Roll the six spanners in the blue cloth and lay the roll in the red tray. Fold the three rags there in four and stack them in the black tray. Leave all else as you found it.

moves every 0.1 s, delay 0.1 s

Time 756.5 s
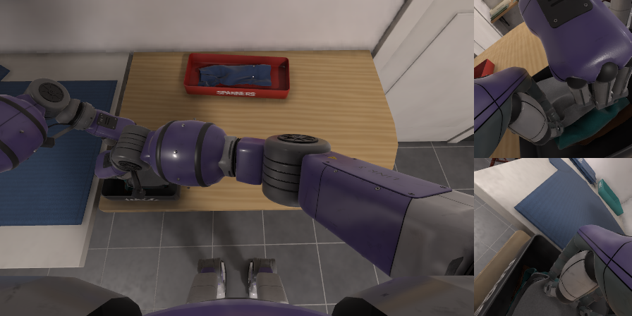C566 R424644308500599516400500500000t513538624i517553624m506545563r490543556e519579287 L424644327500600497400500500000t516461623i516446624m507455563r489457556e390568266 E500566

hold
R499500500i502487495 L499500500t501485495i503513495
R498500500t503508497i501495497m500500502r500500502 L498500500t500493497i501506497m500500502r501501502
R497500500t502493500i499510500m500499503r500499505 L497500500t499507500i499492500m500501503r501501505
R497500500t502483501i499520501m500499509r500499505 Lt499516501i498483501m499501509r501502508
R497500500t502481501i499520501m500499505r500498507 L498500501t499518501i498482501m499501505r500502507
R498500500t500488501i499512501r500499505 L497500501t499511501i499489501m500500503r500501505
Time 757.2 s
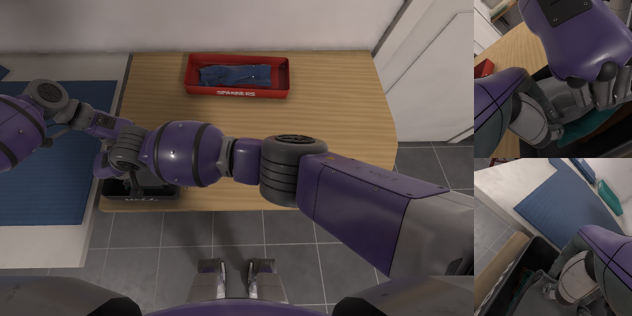C566 R423644308500599516400500500019t515524624i516571625m507544570r490541562e517578287 L423644327500600497400500500016t515474624i515431625m506456570r490459564e390568266 E500566

R498498501m500500504r500499504 L497498500i500497500m500500502
R498495501 L497495500t500501500
R498489500i500499500 L499489500m500500502
R499482499 L500482501m500500502
R501475499 L500475501m500500502
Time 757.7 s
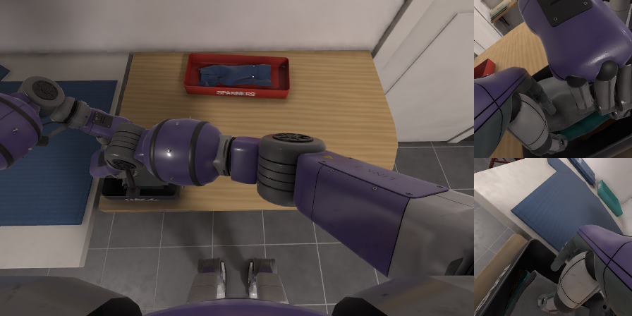C566 R422641308500599516400500500025t515519625i515575626m507544574r490540566e517577288 L422641327500600497400500500022t515478624i515428625m506456572r490459566e388566265 E500566

R503471499499501500500 L500470502
R508472499498504500500 L502470504498498500500
R515476500498506500500e519494514 L506474506497495499500
R526480501497508500500e528493518 L511477508497493499500
R534482501496508500500e535497514 L515478510497493499500
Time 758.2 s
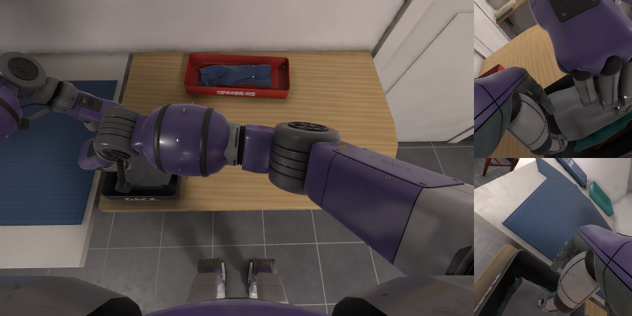C566 R427627307500599514400500506025t515519625i515574625m507544574r490540566e526575295 L424626329500600494400500495022t515478624i515428625m506456574r490459566e385560266 E500566

R538487501496509500500e537503507 L516483509496493500500
R536491501496509500500 L516488508496493500500
R535495502497510500500 L514492506497492499500
R534497503497511500500 L513494506498492499500
R534498504497512501500 L513495504498492499500
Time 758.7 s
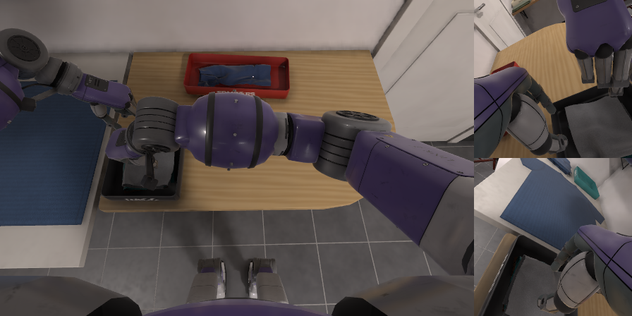C566 R446621308501600508403499523025t515519625i515574625m507544574r490540566e545578295 L432619333502599488402500481022t515478624i515428625m506456574r490459566e386561268 E500566

R535499505498513501500 L513496504498492499500
R534499506498512500500 L513497504497492499500
R535499506498512500500e529507487 L513497504497492499500
R535499507498512500500 L513498503498492499500
R536499507498513500500 L514498502498492499500e500499501
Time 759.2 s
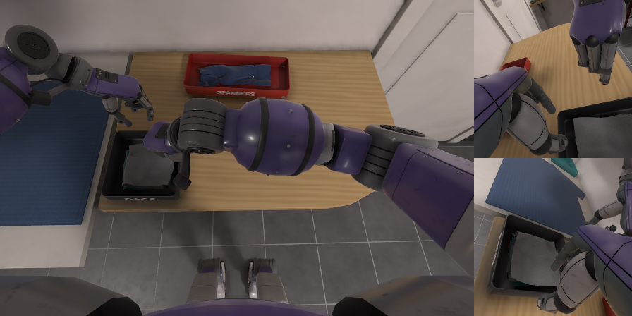C566 R464620310501600503411499545025t515519625i515574625m507544574r490540566e561581289 L439617335506599484406500467022t515478624i515428625m506456574r490459566e388562269 E500566

R534499507498512501500 L513498501498492499500
R535499508498513501500 L513497501497492499500
R535500507499512501500 L513498501497492498500
R534499507501512501500 L514497501497492498500
R534499508503513502500 L513498500497492498500
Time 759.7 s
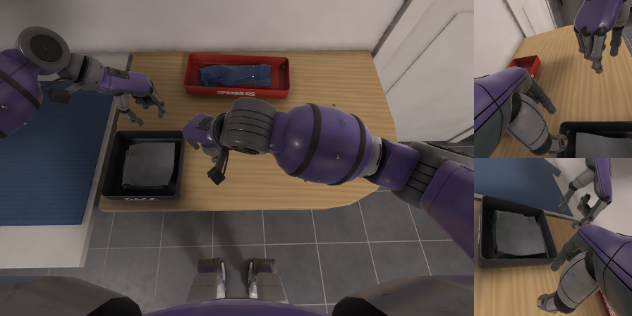C566 R483620314499600501423499564025t515519625i515574625m507544574r490540566e577581281 L446616336511598481411501454022t515478624i515428625m506456574r490459566e388562270 E500566

R533499508503512502500 L513498499498492498500
R534499509503512502500 L514498499498492498500
R534499509503512502500 L513498500497493498500
R533499509502512502500 L514498500497493498500
R533499510503512502500e523490485 L514498500497492498500
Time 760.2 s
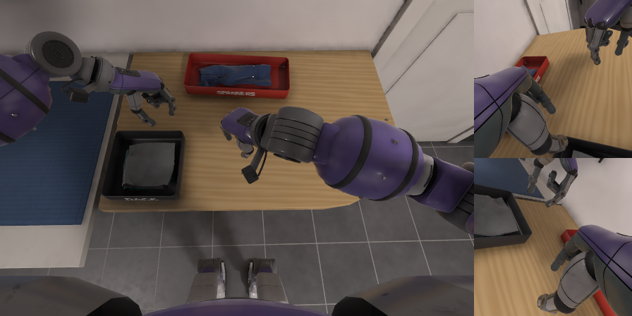C566 R501619319496600507440492579025t515519625i515574625m507544574r490540566e590578271 L453615336517596477419501442022t515478624i515428625m506456574r490459566e389563270 E500566

R534499511503513502500 L514498500497492498500
R532500511503512502500 L513499500498492498500
R527500510502510501500 L511499499498493498500
R519500507502507501500 L508499499498495498500
R510500503
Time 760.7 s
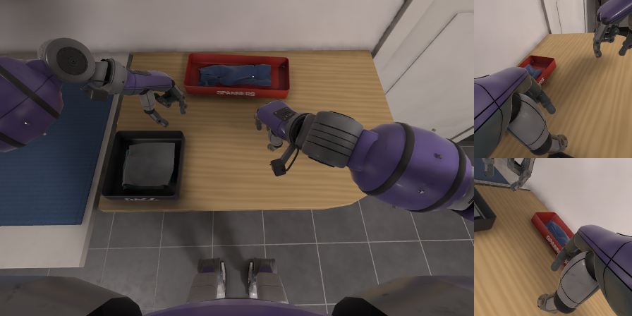C566 R517619325494599512458486590025t515519625i515574625m507544574r490540566e599574264 L460614335524594476428500430022t515478624i515428625m506456574r490459566e390565270 E500566

L501500500
hold
hold
R501498499500501500500t500496500i500505500 L501498498501499500500t500506500i500494500
R503495498500501501500t500490500i500510500 L502495496502498500500t500512500i500488500
R506491497500501502500t500485500i500515500 L503493494504496500500t500516500i500484500
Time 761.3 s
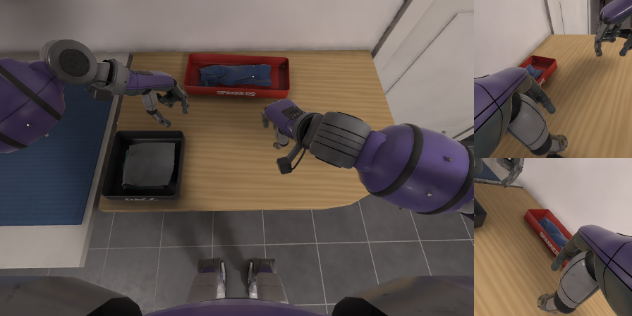C566 R519618325494599513460486590032t515515625i515579626m507544574r490540566e600573263 L461613334525594477429501429030t515484624i515421625m506456574r490459566e389565269 E500566

R508489495500501503500t500483500i500517500 L504491492504495500500t500517500i500483500
R509488495501501503500t500483499i500517499 L504490491505494499500t500518500i500484500
R509489495501501503500t500484498i500515498 L504491491505494499500t500517498i500485498
R509489496500501502500 L504491490504494500500i500491498
R509488496500501502500 L504490491504494500500
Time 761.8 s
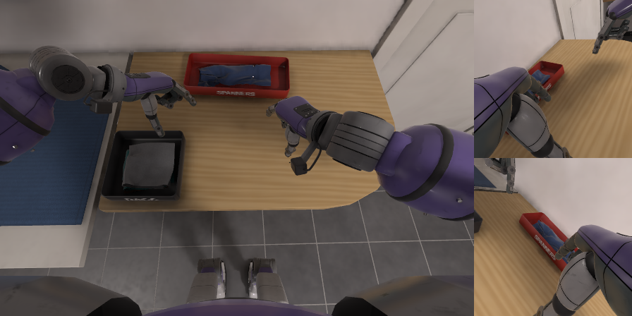C566 R523612322489598514462483591070t515489623i515605624m507544574r490540566e606568260 L463608330527596488437508423069t515510623i515396624m506456574r490459566e385562263 E500566

R509488496500501503500 L504490491505494499500t500502500
R509489495500501503500 L505490491505495499500
R509488495501502503500 L505490491504495499500
R509488496 L504491491504495500500e495495492
R507491497500501502500 L503493493504496500500
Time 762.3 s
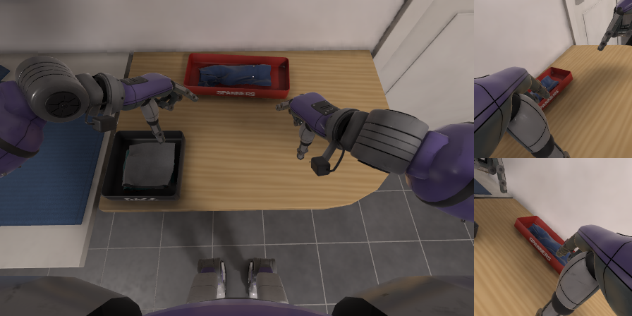C566 R527606320485598515465480592072t515488623i515606624m507544574r490540566e611561256 L465603326529596497445514418072t515512623i515395624m506456574r490459566e382560257 E500566

R505494498 L503494495503497499500
R502497498500500501500 L502497497501498499500
hold
hold
hold
